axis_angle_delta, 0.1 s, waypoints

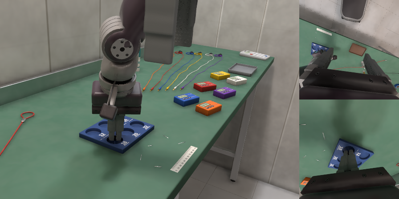R 563 -187 25, 12 -25 -96, 90 44 0, 4. L 414 -3 270, 0 0 -100, 0 100 0, 94. Camera 339 320 330, 27 -89 -37, -95 -31 7

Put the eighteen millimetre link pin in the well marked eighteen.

right position: -0.2 0.1 2.8; rotation: -0.75 -0.58 0.32 0.1; gripper: 0.7
left position: 0.0 0.0 0.0; rotation: -0.38 -0.93 0.03 0.1
